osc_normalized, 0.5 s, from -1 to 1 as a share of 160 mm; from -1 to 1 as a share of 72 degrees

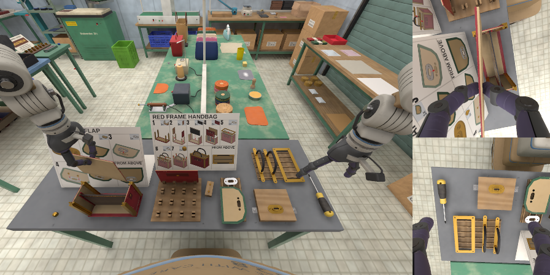R 332 -361 302, 0 0 -100, 0 100 0, 126, tips 0 -74 146, 0 74 147. L 386 384 301, -1 0 -100, -98 20 1, 0, tips 0 7 145, 0 -7 146. Base. Head 0 48. Camera 95 0 735, 67 0 -74, 0 -100 0

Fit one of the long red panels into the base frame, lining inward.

[0.000, 0.000, 0.000, 0.000, 0.000, 0.000, -1.00, 0.000, 0.000, 0.000, 0.000, 0.000, 0.000, -0.009, 0.107, -0.166, 0.000, -0.001, 0.142, 1.00, 0.000, 0.000, 0.000, 0.000, 0.000, 0.000, 0.000, 0.000, 0.000, 0.000, 0.000]
